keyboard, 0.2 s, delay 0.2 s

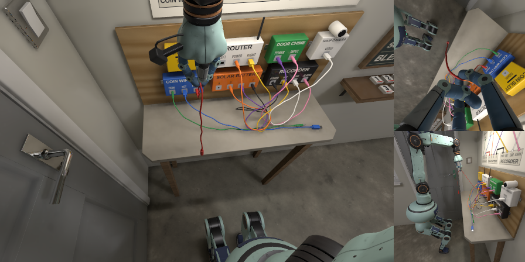R 7 286 317, -1 100 8, -12 -8 99, 12, tips 0 27 100, 6 3 146, -6 3 146. Base. Head -8 57. Camera 1396, 0 84 54, 100 0 0

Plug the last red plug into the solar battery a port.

> x3 thumb 0 1 1
